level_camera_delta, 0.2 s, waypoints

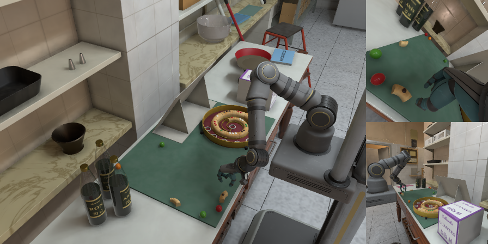R 171 972 866, 1 100 1, -82 0 57, 17, tips 12 19 104, 13 60 105, 5 36 62. Base. Camera 1045, 0 61 79, 100 0 0

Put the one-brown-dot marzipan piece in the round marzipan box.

R499507474498495501501t500500500i500500500m500500500 B500500500
